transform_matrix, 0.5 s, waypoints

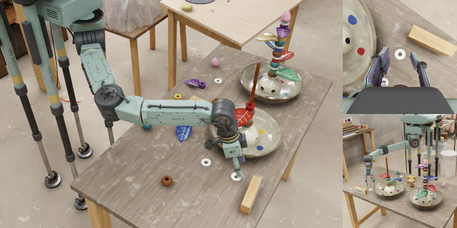R 922 -72 64, 26 15 -95, 50 -87 0, 52. Base. Camera 1155 -851 998, -40 63 -67, 84 55 0
matrix: 0.826 0.499 0.261 0.922 0.476 -0.866 0.151 -0.072 0.301 -0.001 -0.953 0.064; gripper: 0.052
base: 0.000 0.000 0.000

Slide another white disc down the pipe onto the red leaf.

matrix: 0.827 0.497 0.263 0.922 0.474 -0.868 0.150 -0.073 0.302 0.001 -0.953 0.025
